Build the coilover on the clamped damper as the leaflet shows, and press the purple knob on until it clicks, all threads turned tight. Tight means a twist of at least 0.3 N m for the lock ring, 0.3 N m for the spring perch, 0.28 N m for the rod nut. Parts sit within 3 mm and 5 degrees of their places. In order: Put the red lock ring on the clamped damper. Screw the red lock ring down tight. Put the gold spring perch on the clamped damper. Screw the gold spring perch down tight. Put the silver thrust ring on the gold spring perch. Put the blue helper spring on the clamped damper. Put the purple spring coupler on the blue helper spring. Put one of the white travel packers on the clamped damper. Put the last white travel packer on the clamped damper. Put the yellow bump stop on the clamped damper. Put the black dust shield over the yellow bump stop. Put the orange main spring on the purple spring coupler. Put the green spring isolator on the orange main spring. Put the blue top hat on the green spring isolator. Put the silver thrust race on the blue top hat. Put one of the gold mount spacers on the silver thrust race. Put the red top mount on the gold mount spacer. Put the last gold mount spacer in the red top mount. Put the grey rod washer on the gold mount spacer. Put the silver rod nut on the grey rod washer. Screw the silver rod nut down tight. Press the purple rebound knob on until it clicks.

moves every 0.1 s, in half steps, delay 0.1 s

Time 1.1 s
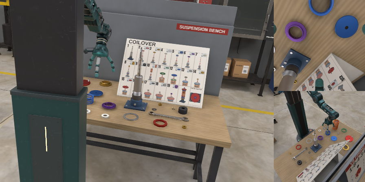C523 R459631619500600500509500600148t500416653i573542653m427542653e452548576

hold
B505500496
B517500485
B533499471
R503506508 B546498459
B554498453
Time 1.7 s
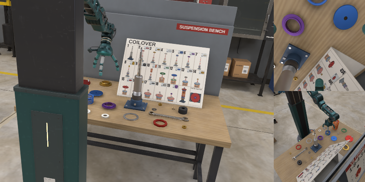C523 R468630625500600501515499599148t500416653i573542653m427542653e456548582

R505506509 B555498452
B551498455
B542498462
B527499476
B511500492
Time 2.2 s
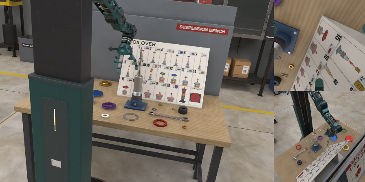C523 R495631647500600500531500595148t500416653i573542653m427542653e477547605

R495494493
hold
R496498498
hold
hold
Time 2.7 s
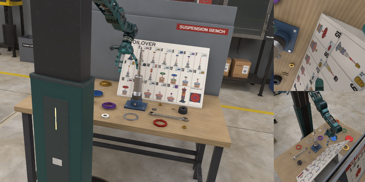C523 R495630646500600500531500595148t500416653i573542653m427542653e479548607

hold
hold
hold
R516496501504498500500t500503500i497498500m503498500
R537494507510496501500t500509500i493496500m508496500
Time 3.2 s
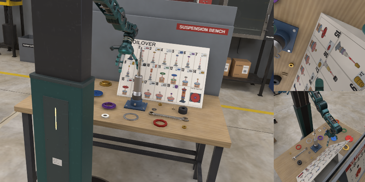C523 R496630647500600500531500595148t500416653i573542653m427542653e479548607

R567488510516496501500t500512500i490494500m510494500
R592482508520494502500t500510500i490495500m509495500
R608476506524490500500t500508500i491495500m509495500
R613474498524488498500t500505500i491495500m509495500
R615470490523488494500t500505500i491495500m509495500
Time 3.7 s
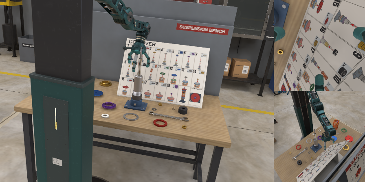C523 R517626649498598517524484596121t500431653i559534653m441534653e489546603

R614470484521488492500t500506500i491495500m509495500
R611470476517486492500t500507500i491495500m509495500
R609470468515486491500t500508500i491495500m509495500
R606470460513486489500t500508500i496498500m504498500
R599476453513484487500t500508500i496498500m504498500
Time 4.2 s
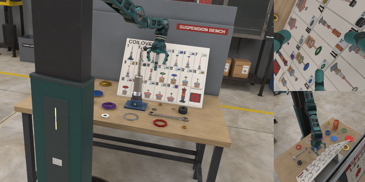C523 R548618644501594534511466594094t500441653i546527653m454527653e503543595

R584498443511480487500t500508500
R562524435509474489500i486492498m514492498
R539550427507466487500t500500499i499499500m501499500
R517572421505460486500t500501500
R502580414501456486500
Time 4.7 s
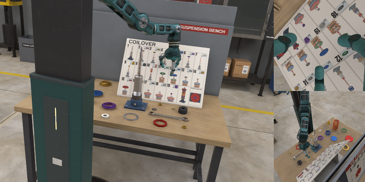C523 R565623627501591543484458589078t500448652i539522652m461522652e509550582

R496576411497456486500i503502500m497502500
R488572407495456484500
R483568404493458483500
R475564403491458485500
R473558401487458485500
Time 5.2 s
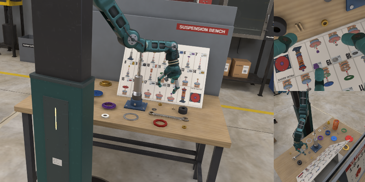C523 R562642602496592539444466576084t500450653i543525653m457525653e499568565

R469552399486460483500
R463546398482460482500
R459540396477460484500
R457534398477460484500
R457526402475462484500
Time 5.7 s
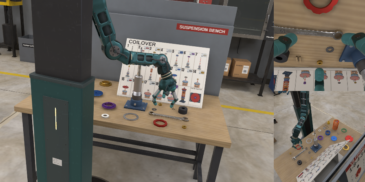C523 R553655574498598522416487552084t500450653i543525653m457525653e481580551

R458520410475466486500
R466512433479476488500
R478506456487484493500
R490502479492492497500
R497502494
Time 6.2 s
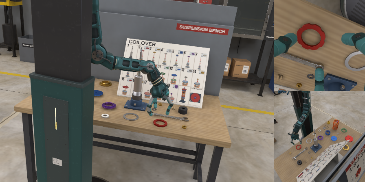C523 R545659555505600505405503532084t500450653i543525653m457525653e464585543

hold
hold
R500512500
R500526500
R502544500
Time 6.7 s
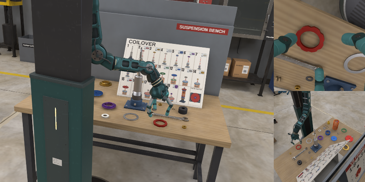C523 R545661555505600505405503531084t500450653i543525653m457525653e464585543

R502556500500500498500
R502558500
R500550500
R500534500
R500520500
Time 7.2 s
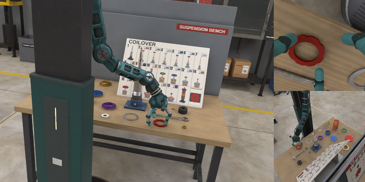C523 R545674555505600505405504531084t500450653i543525653m457525653e469584544

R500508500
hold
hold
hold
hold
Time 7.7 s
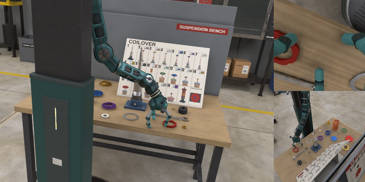C523 R545676555506600505405504531084t500450653i543525653m457525653e471584545

R500484500
R500464500
R500442500
R500428500
R500436500
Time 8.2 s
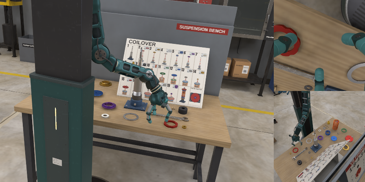C523 R545667555506600505405504531084t500450653i543525653m457525653e467584544

R500458500
R500480500
hold
hold
hold
R512506501
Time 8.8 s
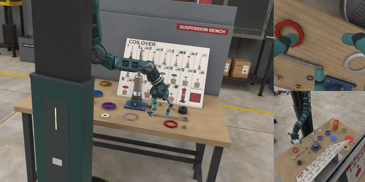C523 R545659555506600504405504531084t500450653i543525653m457525653e463585543

R526514500
R542524500
R554534499
R554542499
R544546500
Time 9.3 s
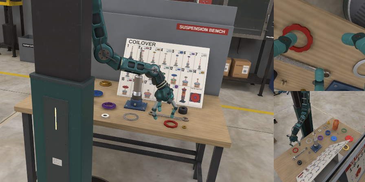C523 R553664555505600505405504531084t500450653i543525653m457525653e473583545

R526544500
R510540499
R500530498500500500500
R498518500
hold
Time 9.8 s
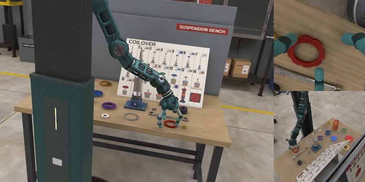C523 R560675555505600505405503531084t500450653i543525653m457525653e489577548

hold
R500500500
hold
hold
Rt500503500i498499500m502499500
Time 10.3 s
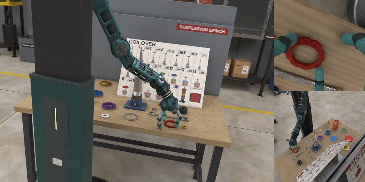C523 R560676555505600505405504531084t500450653i543525653m457525653e490577548

R500502500t500509500i493496500m507496500
Rt500512500i490494500m510494500
Rt500512500i490494500m511494500
Rt500509500i489494500m500500499
Rt500504499i498499499m505497499
Rt500509497i494497498m511493497
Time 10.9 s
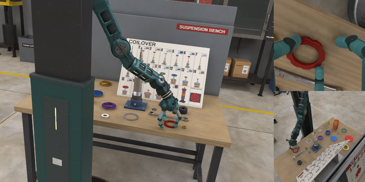C523 R560676555506600505405504531068t500457654i532519653m460523653e490577548

Rt500512496i490494496m519489496
Rt500514496i489494496m520489495
hold
Ri497499499
R500494500
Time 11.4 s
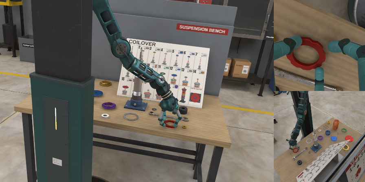C523 R560676555505600505405504531060t500458653i521512648m459524653e490577548

R500484500
R504464502
R507444507500498498500
R514422519498496498500
R521408532498496496500
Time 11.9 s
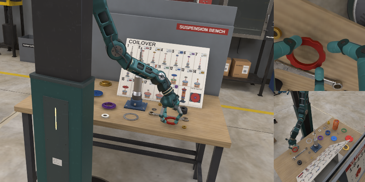C523 R560669556506600505405504531059t500458653i521512648m459524653e484579547

R524400546498496496500
R521398552498494496500
R515394558500492496500
R503394558502490496500
R489394559502488498500
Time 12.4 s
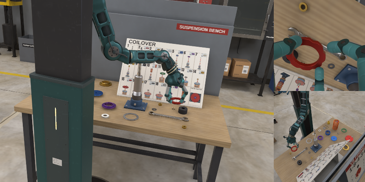C523 R565643567510599504404508526059t500458653i521512648m459524653e480581549

R479396556502488498500
R469398555504488498500
R461400553506486501500
R451404550506484503500
R442404545506482501500
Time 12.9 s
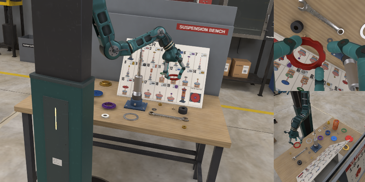C523 R559615582511599508402510515059t500458653i521512648m459524653e479581553

R432408540506480501500
R424414535506478503500
R417418529506476503500
R411424524506474503500
R408432522504474502500
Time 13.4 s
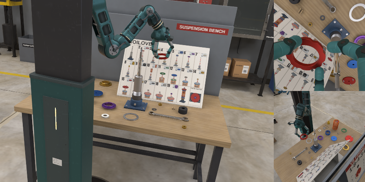C523 R540591593509598515401510496059t500458653i520512648m459524653e477581557

R409442524504476500500
R423460531504480500500
R441480535504486502500
R463496531502492502500
R482504520
